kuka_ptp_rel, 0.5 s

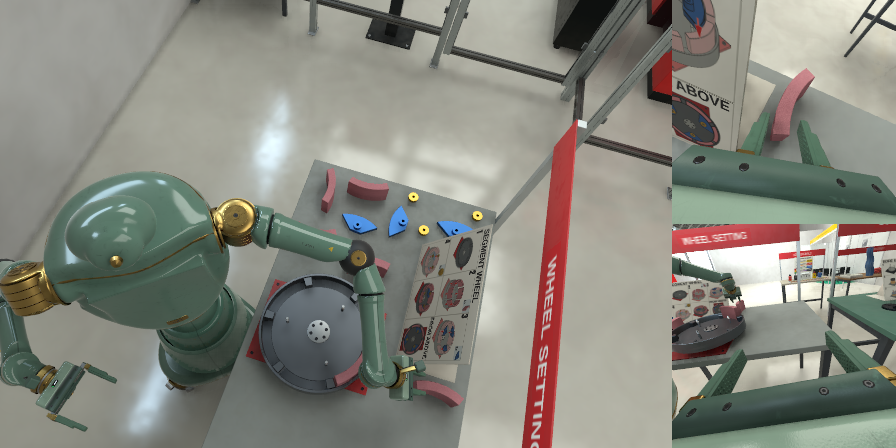R joints -40 28 25 144 -91 49 -83, 308 -220 1047, 68 72 -14, 73 -67 13, 110. L joints 88 59 -107 75 -159 78 79, 564 580 956, 32 63 -71, 90 -44 0, 40. Torso joints 370. Base. Camera 601 214 2307, -39 22 -90, 38 92 6

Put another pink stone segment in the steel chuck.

R: PTP_REL {A1 -0.09, A2 -0.06, A3 0.09, A4 0.00, A5 0.13, A6 0.06, A7 -0.17}
L: PTP_REL {A1 -7.80, A2 -5.01, A3 2.63, A4 -13.26, A5 3.42, A6 -10.66, A7 2.18}
